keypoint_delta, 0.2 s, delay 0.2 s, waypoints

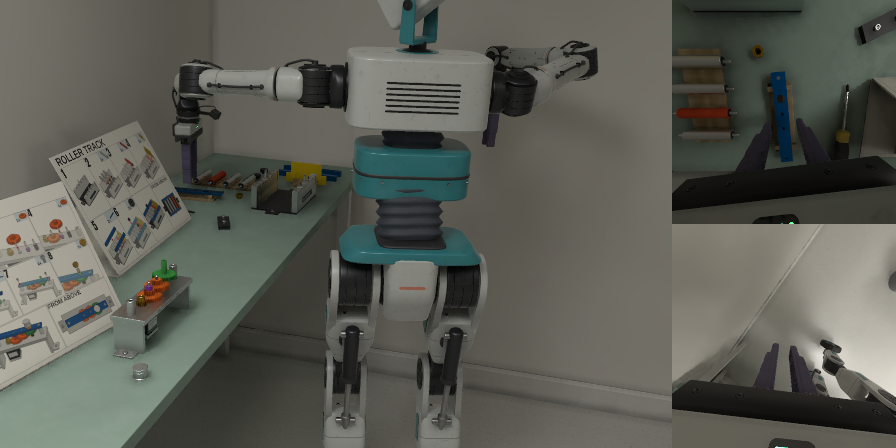R 491 535 2324, 0 100 0, 26 0 -97, 20. L -405 653 2213, 0 100 -1, -11 -1 -99, 45. Base. Camera 719, 1 33 94, 100 -4 0

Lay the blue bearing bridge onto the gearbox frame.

R500500500500500500500500500 L500507500497501500502501500 B500500500
